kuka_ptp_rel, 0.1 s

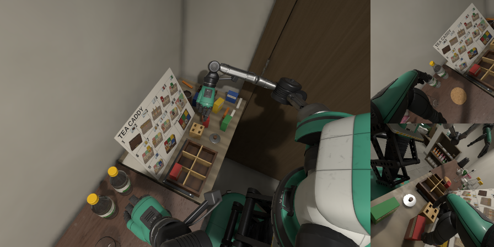R joints 55 61 -40 84 108 -95 -85, 470 -319 114, 2 3 -100, -22 98 2, 46, tips 15 5 125, 15 88 125, 6 44 74, -10 40 66, -21 39 59. L joints 65 56 -22 129 72 -104 36, 429 205 311, 0 0 -100, -96 27 0, 96, tips 15 12 123, 21 -106 124, 4 -106 125, -13 -107 122, -28 -104 102. Torso joints 237. Base. Camera 346 254 848, 21 -53 -82, -90 -42 4

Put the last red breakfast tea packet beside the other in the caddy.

R: PTP_REL {A1 1.30, A2 -1.31, A3 -0.76, A4 -2.04, A5 -1.08, A6 -2.83, A7 -3.08}
R: GRIP(45.5)
